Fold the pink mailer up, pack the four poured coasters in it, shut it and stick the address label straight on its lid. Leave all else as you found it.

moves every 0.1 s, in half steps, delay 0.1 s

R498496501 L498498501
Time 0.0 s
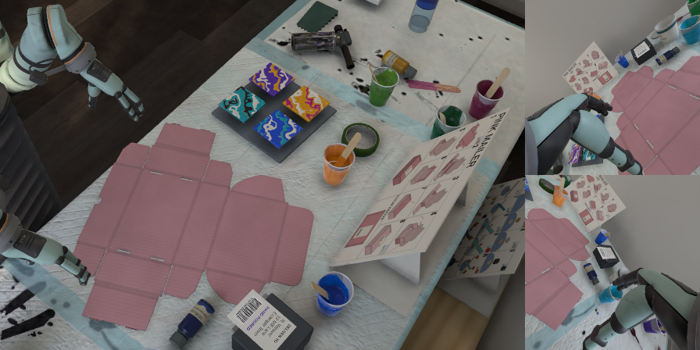C556 R428714347500600500596500472081t513490603i518589604m503590605e352719363 L440710433500600500404500528080t513510603i518411604m503410605e374720464

Le507502511
Le517502525
R499498502 Le522502529
hold
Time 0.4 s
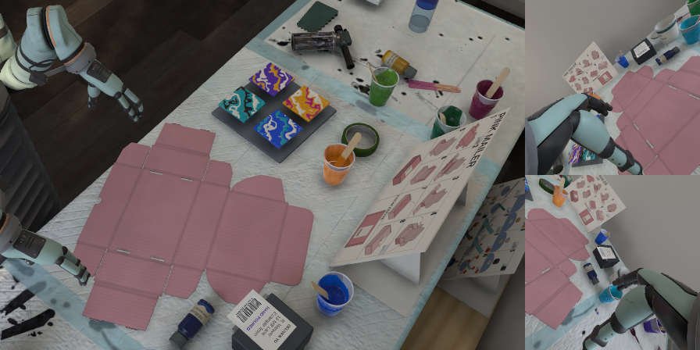C556 R428714347500600500596500472081t513490603i518589604m503590605e352719363 L440710433500600500404500528080t513510603i518411604m503410605e376720466

hold
L498496501
hold
hold
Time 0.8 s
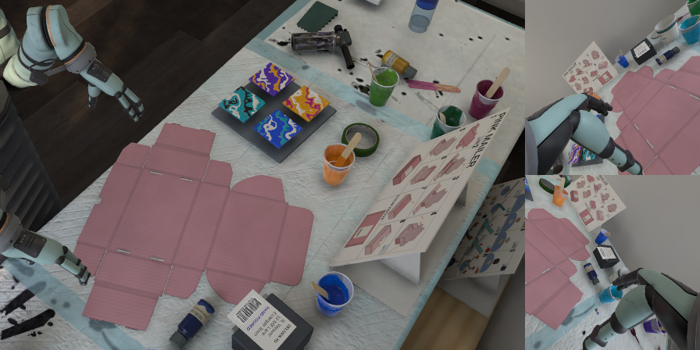C556 R428714347500600500596500472081t513490603i518589604m503590605e352719363 L440710433500600500404500528080t513510603i518411604m503410605e377720468

hold
B500508500
B501522501
B502537501
B503547501
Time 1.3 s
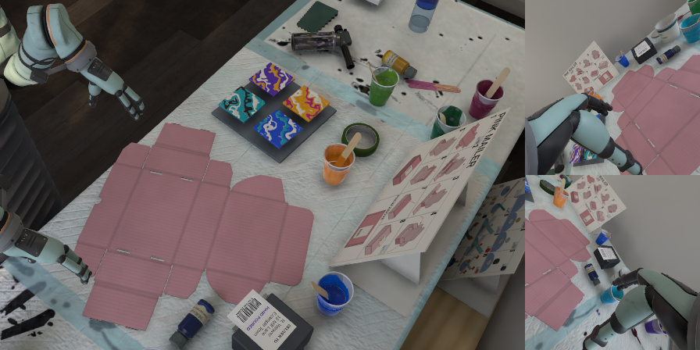C556 R428715349500600501596500472081t513490603i518589604m503590605e354719367 L440710435500600501404500528080t513510603i518411604m503410605e379720473

B503551501
B503547501
B502538501
B501524501
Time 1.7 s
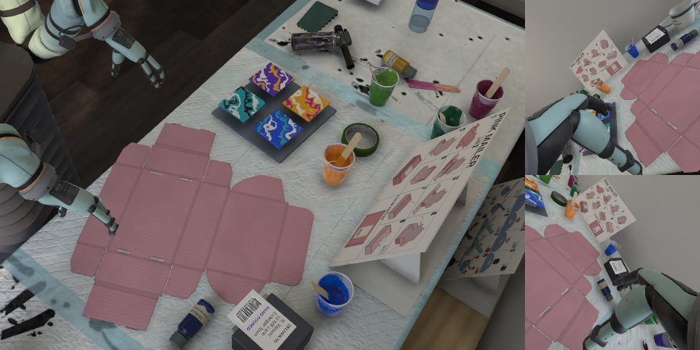C556 R437714374500600499596500473081t513490603i518589604m503590605e361719387 L449711459500600499404500527080t513510603i518411604m503410605e385720492

hold
hold
hold
hold
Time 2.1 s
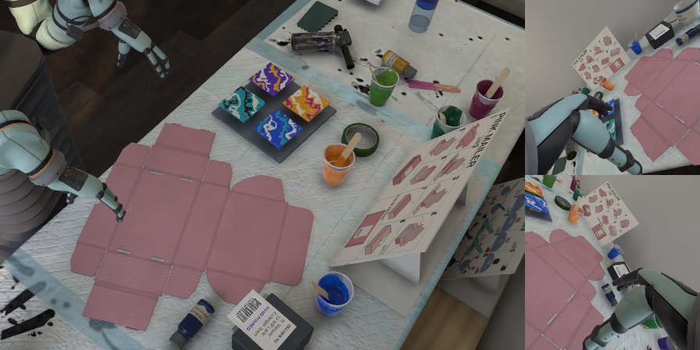C556 R438714377500600500596500473081t513490603i518589604m503590605e362719392 L450710463500600500404500527080t513510603i518411604m503410605e387720498

hold
hold
hold
hold
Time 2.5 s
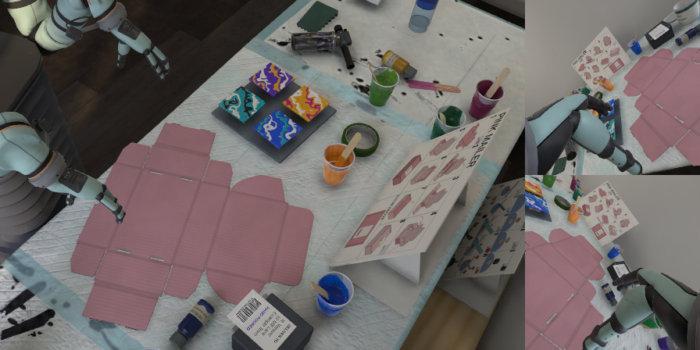C556 R438714378500600500596500473081t513490603i518589604m503590605e363719393 L450710463500600500404500527080t513510603i518411604m503410605e387720498

hold
R498496499
R503490503499498496500e498500486
R512478507495496489500e496498462
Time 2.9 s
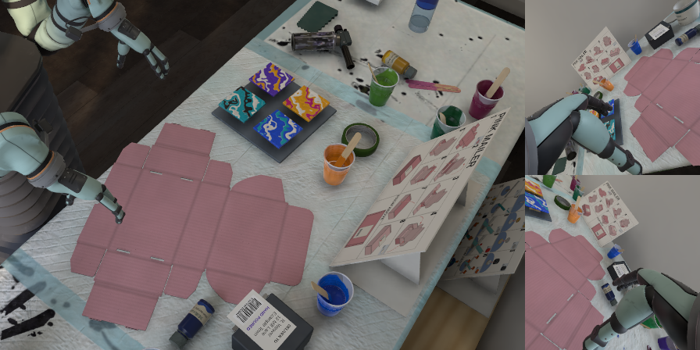C556 R438714377500600500596500473081t513490603i518589604m503590605e363719393 L450710463500600500404500527080t513510603i518411604m503410605e387720498

R520468511492494484500e493494434
R520466520491490480500e490486407
R514472529493484481500e485476388
R503486536496480485500e481462379
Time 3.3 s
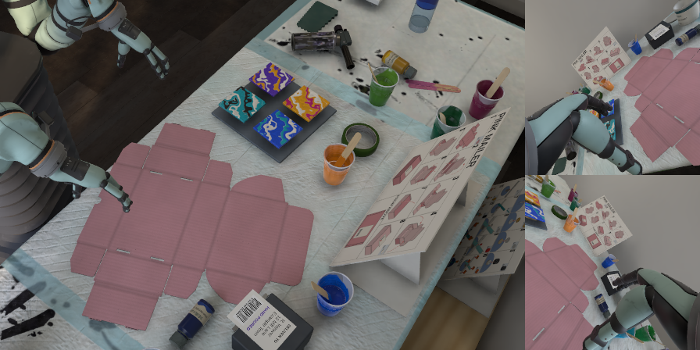C556 R443709380511599495597488478081t513490603i518589604m503590605e362717379 L450710463500600500404500527080t513510603i518411604m503410605e387720498

R487506538500480492500e476448374
R470524537504480499500e473438379
R459536525506482507500e472432394
R452542513507488513500e473430412
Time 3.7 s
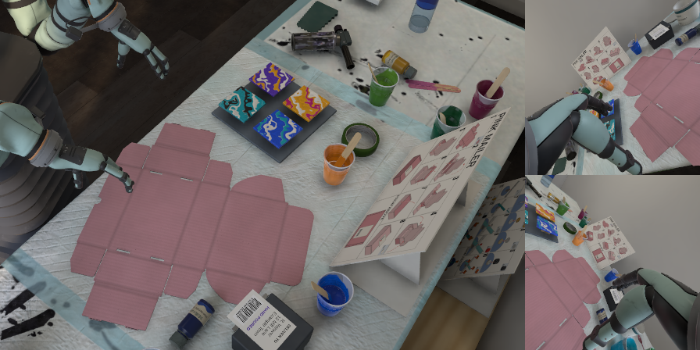C556 R441710388519598495598481492081t513490603i518589604m503590605e358707353 L450710463500600500404500527080t513510603i518411604m503410605e387720498

R453538504506494515500e477438434
R463526499505496513500e484454455
R479514499e492474475
hold
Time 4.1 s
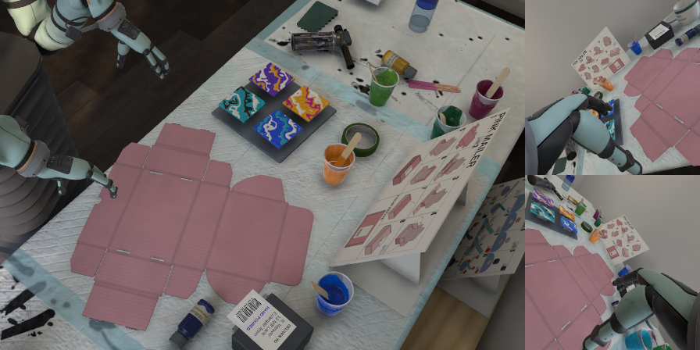C556 R431718389510599499599490498081t513490603i518589604m503590605e353695338 L450710463500600500404500527080t513510603i518411604m503410605e387720498

hold
hold
hold
hold
R497494503
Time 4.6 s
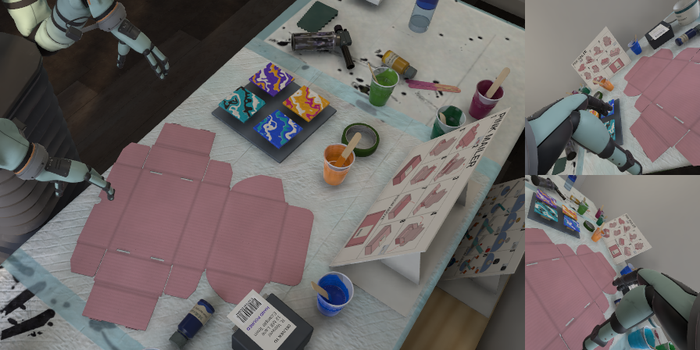C556 R431719389509600500600491498081t513490603i518589604m503590605e353693337 L450710463500600500404500527080t513510603i518411604m503410605e387720498

hold
hold
R499496502
L500494494499504498500
L507486463496514493500e528494511
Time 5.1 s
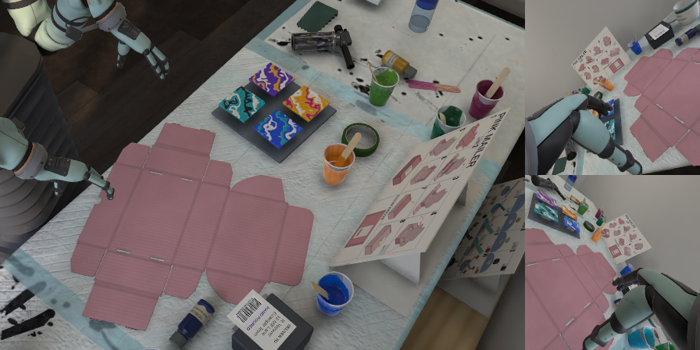C556 R430719389509600500600491498081t513490603i518589604m503590605e353693337 L450710463500600500404500527080t513510603i518411604m503410605e387720498

L511476416491528488500e561486521
L510472378488544487500e596472529
L501480361491554488500e625452538
L495498371494554493500e640428544
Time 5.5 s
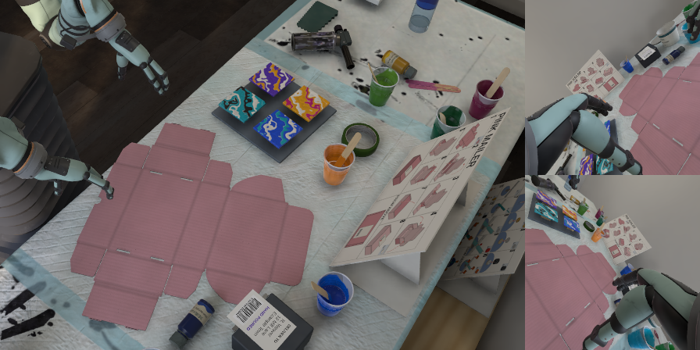C556 R430718389509600500600491498081t513490603i518589604m503590605e353693337 L452706445507600495412509546080t513510603i518411604m503410605e400717501

L502518402501544502500e643404548
L523532445506530509500e632384546
L548534486509514510500e609376546
L568522515507500511500e583382542
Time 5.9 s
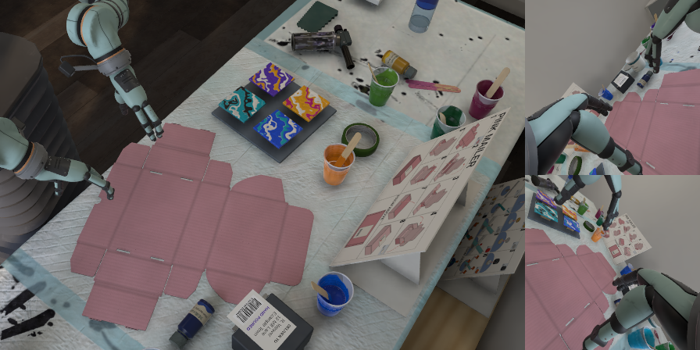C556 R430719389509600500600491498081t513490603i518589604m503590605e353693337 L455710423506600496431507572080t513510603i518411604m503410605e430697510

L572508529503490510500e557402535
L555498527500490506500e533432524
L529494515501494502500e516464512
hold
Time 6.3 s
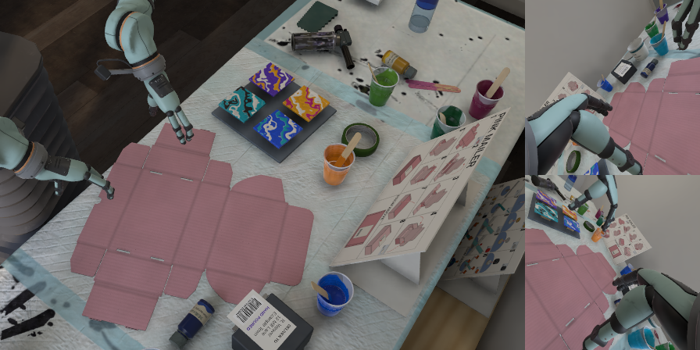C556 R430718389509600500600491498081t513490603i518589604m503590605e352693337 L468714428500600500428500569080t513510603i518411604m503410605e443676518

hold
hold
L499498502
hold
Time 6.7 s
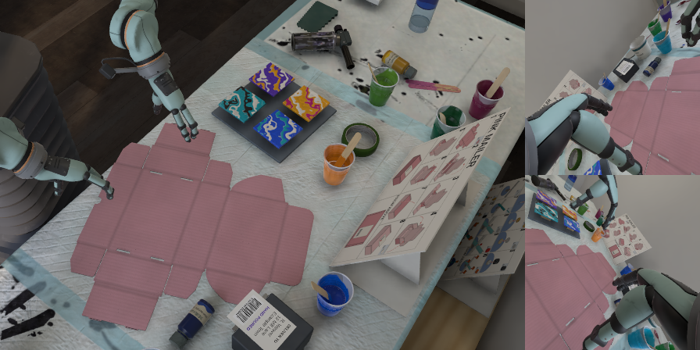C556 R430718389509600500600491498081t513490603i518589604m503590605e352693337 L470714428500600500427500569080t513510603i518411604m503410605e444675518

hold
L497496505
hold
L497496503
hold
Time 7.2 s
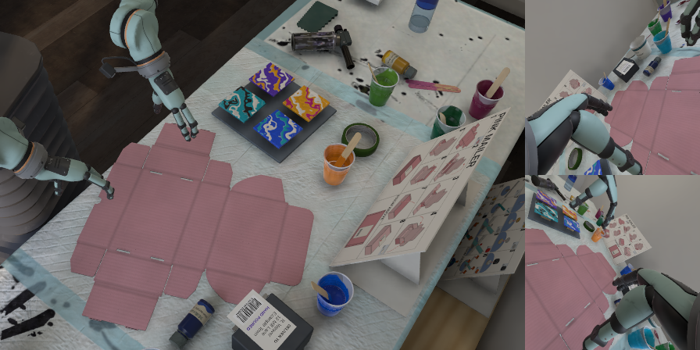C556 R430718389509600500600491498081t513490603i518589604m503590605e352693337 L469714429500600500427500569080t513510603i518411604m503410605e444675519

hold
R499498502
R499506502e501514504 L498506501e500512500
R498522501e502534506 L498524501e502532499
R498538501501500502500e502552506 L499540502e504550499
R501548502e500560508 L501548502e504558499
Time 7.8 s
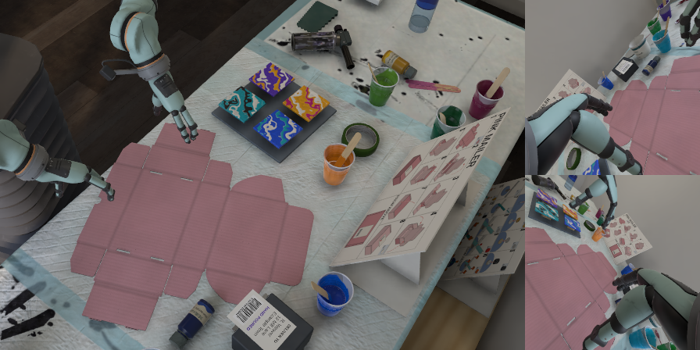C556 R430721389509600500600491498081t513490603i518589604m503590605e352697338 L469717429500600500427500569080t513510603i518411604m503410605e444678518

R501548502e500556506 L500546500e504558499
R498544501e501552504 L498542501e506554498
R496538501e503552503 L499538502e508550500
R497538503e503552503 L499538502500500500500e508550500
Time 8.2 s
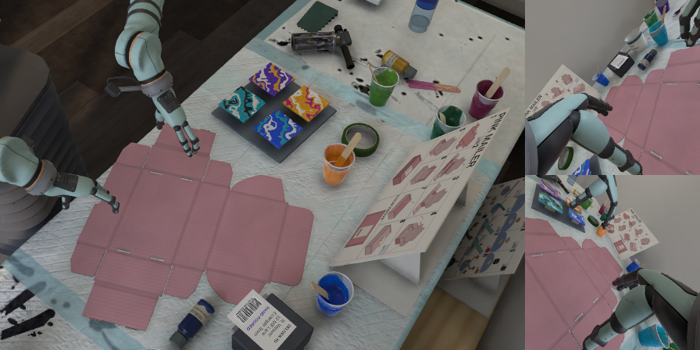C556 R431733389508600500600492498081t513490603i518589604m503590605e352709339 L469728428500600500427500569080t513510603i518411604m503410605e444690518

R499536502e505550503 L498534501e508548500
R500530500e505550503 L498530501e510546499
R498520501e511550501 L499520502e512542499
R499506502499500498500e509532504 Le508524500
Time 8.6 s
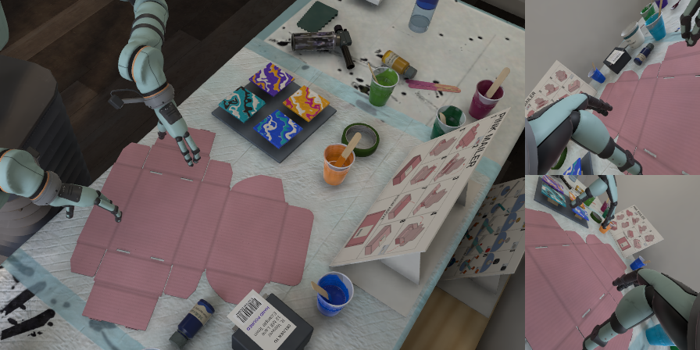C556 R430741389508600500600492498081t513490603i518589604m503590605e352721340 L470736429500600500427500569080t513510603i518411604m503410605e446701518

L498496501
L496494501
hold
hold
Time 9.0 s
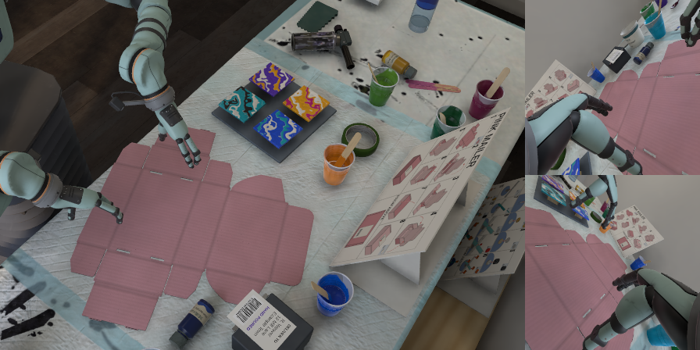C556 R431742389509600500600491498081t513490603i518589604m503590605e353725340 L470737428500600500427500569080t513510603i518411604m503410605e448704518

hold
Ri499500500m500496500
Ri498500500m500476497
Ri496500500m501455480
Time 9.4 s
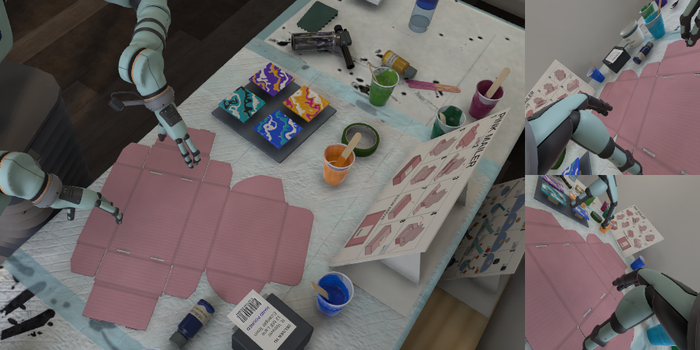C556 R431742389509600500600491498081t513490603i518589604m503589605e353725340 L470737429500600500427499569080t513510603i518411604m503410605e448704518

Ri496500500m501454466
Rm501470461
Rm500489478
hold
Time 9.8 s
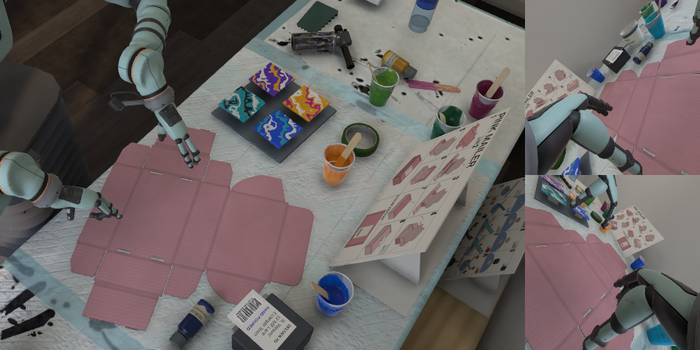C556 R430742389509600500600491498062t513490603i514588604m504539575e353725340 L469737429500600500427500569080t513510603i518411604m503410605e448704518

Rm501499495
R497500505t500502501i500498501 L498500501500502500500t500498501i500502501m500502500
R488522526499492496500t500507501i500493499 L499516496500514500500t500493501i500507501m500508500
R480546549499480490500t500510498i500488494m500500499 L500534492498528499500t500489501i500511501m500512500
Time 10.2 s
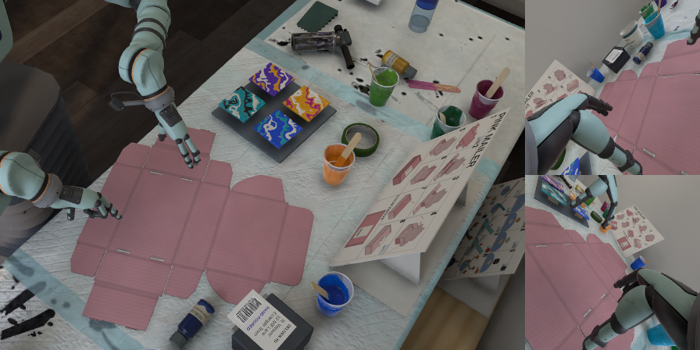C556 R430742389509600500600491498060t513490603i513587604m505536563e353725340 L469738428500600500428499569080t513510603i518411604m503411605e448704518

R476558560501476487500t500512494i500487490 L501540489498536499500t500488500i500512500m500512500
R477560562503476487500i500489487 L501540489500538500500t500488500i500511500m500512500
R477560562503474487500i499497494 L501544489500536500500i500504500m500503500
R476560560501474489500t497499492i500497495 L501544487498536501500t500498500m500501500
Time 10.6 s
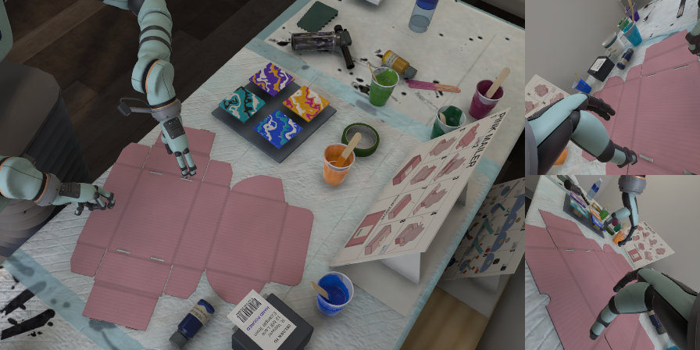C556 R426754401517599502598483514035t516506603i513571596m505536562e345729344 L470746426500600500447500585059t513497604i518425605m503424605e446707519

R482560544502482491500i500499498 L501542487498536501500t500496500i500501500m500501500
R488558526502490493500t499499487 L501542489499536498500t500484499i500510500m500507500
R493536512501494498500t499501493 L501542489499536498500t500498500i500501500m500502500
R497510505t500503495 L501542487500536500500t500496500i500503500m500502500
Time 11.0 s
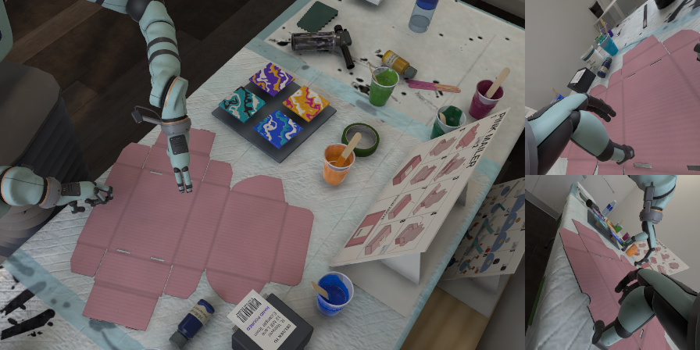C556 R423768410523597506593476527033t513507596i513569591m505536562e339732348 L471757423500600500472500596049t513490604i518429606m503427605e445709516

Rt500502501i500497500 L499544490500530500500t500507500i500497500
Rt500499500i499500500 L500544494498524501500
Rt500501499 L499538496498514501500
Ri500502500 L498526501499504498500
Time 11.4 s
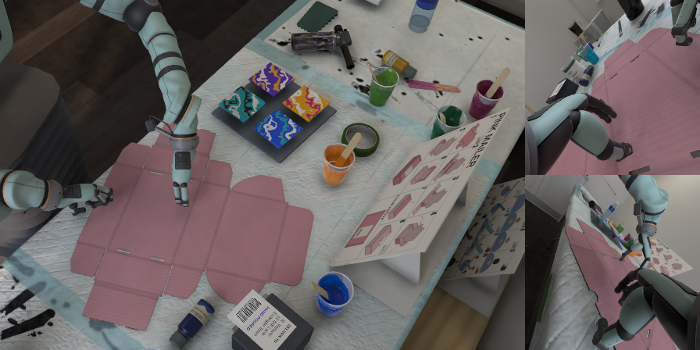C556 R423769411523597506593476528030t513509593i513567591m505536562e339732348 L471767421499600500495500600047t513490604i518430606m503429605e444711510

Ri500501500 L499514502
hold
R502506501
R504512499
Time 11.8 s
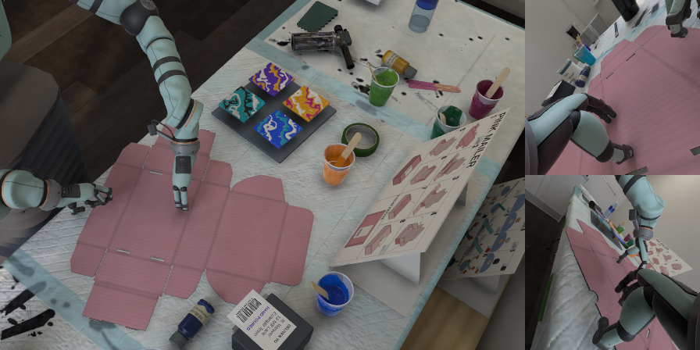C556 R422769411523597506593476528030t513510591i513569591m505536562e339732348 L471769420500600499497501600049t513492604i517429605m503430605e443712509

R504512499 Lt500501501
R504510499
R502508499
Lm500499500
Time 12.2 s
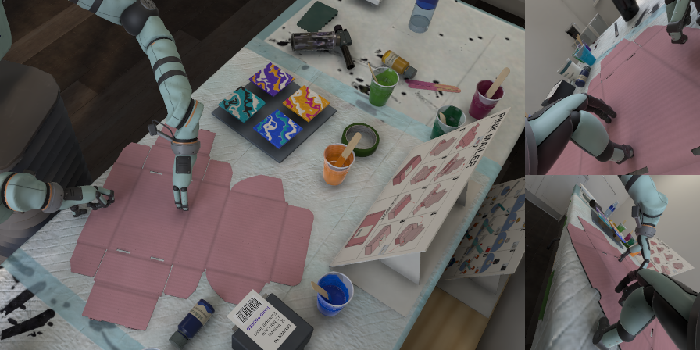C556 R423771411523597506593476528030t513510591i513569591m505536562e339732349 L471769420500600499497501600049t513492604i518430605m503430605e443712509

hold
Lt500501500i501500499
Rt500499500
R504504501 Lm500499501
R504500501
R510500499e509498496 Li500500501
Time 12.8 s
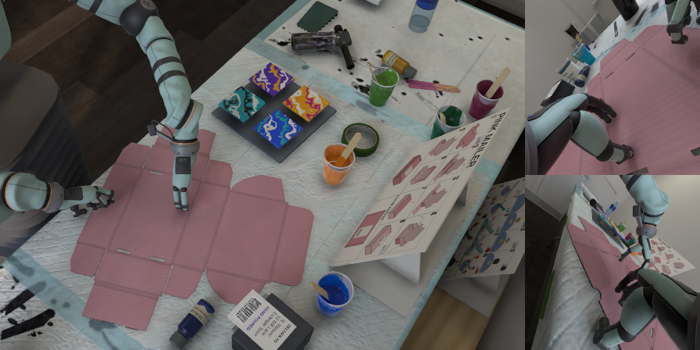C556 R423772411522597506593477528030t513510591i513569591m505536562e340733349 L471769420500600500497500600049t513492604i518430605m503430605e444712508

R518500497
R512496499 Lm500498501
R504490501t499500500 Li499500500
R496490501
